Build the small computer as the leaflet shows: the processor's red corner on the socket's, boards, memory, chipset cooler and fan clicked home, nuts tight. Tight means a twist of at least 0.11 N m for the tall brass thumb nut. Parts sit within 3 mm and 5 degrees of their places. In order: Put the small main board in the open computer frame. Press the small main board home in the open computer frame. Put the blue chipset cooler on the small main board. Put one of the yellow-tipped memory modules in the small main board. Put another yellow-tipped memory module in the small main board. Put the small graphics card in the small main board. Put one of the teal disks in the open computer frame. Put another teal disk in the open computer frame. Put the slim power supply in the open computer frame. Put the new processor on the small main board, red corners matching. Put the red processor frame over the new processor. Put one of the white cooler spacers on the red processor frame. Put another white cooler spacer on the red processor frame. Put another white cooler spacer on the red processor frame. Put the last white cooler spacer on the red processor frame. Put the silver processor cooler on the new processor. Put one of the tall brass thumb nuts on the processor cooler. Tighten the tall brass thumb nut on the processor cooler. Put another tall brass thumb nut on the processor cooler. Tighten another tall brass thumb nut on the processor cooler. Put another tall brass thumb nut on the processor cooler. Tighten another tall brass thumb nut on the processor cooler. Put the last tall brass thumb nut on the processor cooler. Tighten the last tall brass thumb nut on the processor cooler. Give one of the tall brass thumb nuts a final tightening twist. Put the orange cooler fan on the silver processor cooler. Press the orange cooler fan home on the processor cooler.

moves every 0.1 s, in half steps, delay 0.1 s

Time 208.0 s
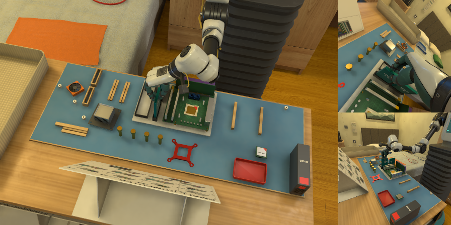C556 R505747432499600501401499510005t515535625i524555626m506553625r489543556l478542551e557715503

R503506503
R503506503
R503504503
R501502501
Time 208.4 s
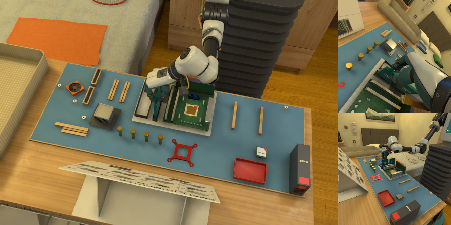C556 R505748432499600501401499510005t515535625i524555625m506553625r489543556l478542551e558716503

hold
R501496501
hold
hold
hold
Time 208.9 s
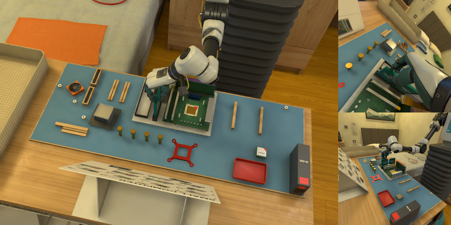C556 R505748432499600501401499510005t515535625i524555625m506553625r489543556l478542551e557716503

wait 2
Rt500510497i499496499m500494497
Rt500503499i500499500m500498499
Rt500499500i500501500m500501500
Rt500497500i500503500m500503500
Rt500495500i500505500m500505500
Rt500492499i500510499m500512499r500500503l501498502
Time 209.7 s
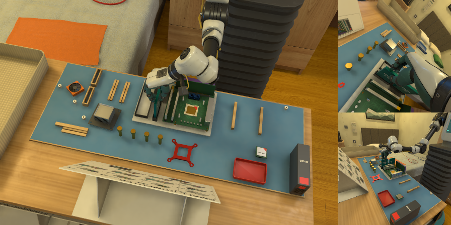C556 R505748432499600501401499510011t515531625i524558626m506556625r489543556l478542551e557716503

Rt500496499i500507500m500509500r500499504l500499503
Rr500498507l501498506
Rt500501500r500499504l500500504
Rr500501503
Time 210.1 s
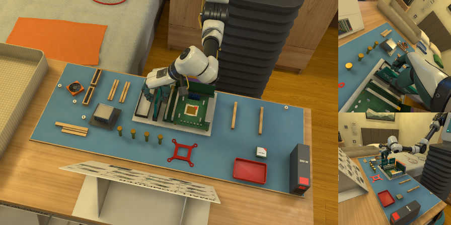C556 R505748432499600501401499510023t515527624i524565626m506565625r490541563l478540557e557716503

R503494500r500500502l500500502
R503480500
R503466500r500500502
R503460503r500500502l501500501
